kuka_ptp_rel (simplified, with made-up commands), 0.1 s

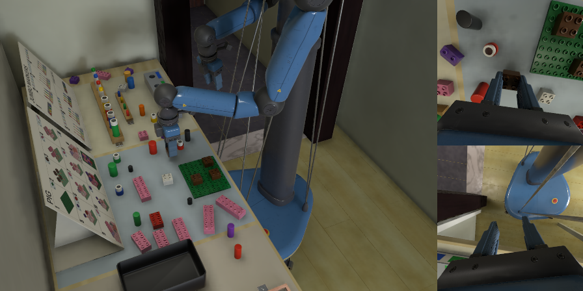R joints -4 -55 141 0 -97 -1, 75 -217 88, -19 -1 -98, -9 100 0, 46. L joints -38 8 92 0 -100 21, 399 -35 47, 0 0 -100, 29 96 0, 30. Torso joints 701. Base. Camera 957 942 1056, -46 -59 -67, -79 61 0

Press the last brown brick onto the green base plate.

R: PTP_REL {A1 1.02, A2 0.06, A3 -0.04, A4 -0.16, A5 -0.04, A6 -1.03}
L: PTP_REL {A1 1.80, A2 -1.88, A3 2.50, A4 -0.02, A5 -0.66, A6 -1.81}
L: GRIP(1.0)
